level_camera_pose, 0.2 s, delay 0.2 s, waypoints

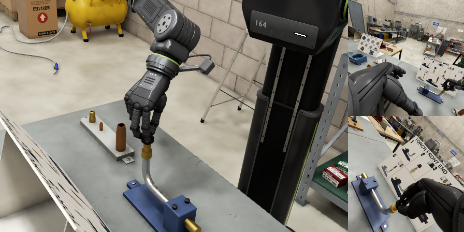R -15 404 638, -1 100 -2, -52 -2 -85, 12, tips 13 26 105, 20 50 106, 5 50 105, -8 35 47, -19 35 42. L 400 169 628, -75 63 18, 19 -6 98, 81, tips 13 10 103, 18 -89 104, 3 -89 105, -11 -90 102, -24 -88 86. Base. Camera 570, 4 49 87, 100 -9 0
R496601409499600498448498415012t500500500i500500500m500500500r500500500l500500500 L600542407425563518519494598081t500500500i500500500m500500500r500500500l500500500 B500500500

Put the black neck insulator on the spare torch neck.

R496604409499600499448499415000t501510497i499494498m500496498r500499501
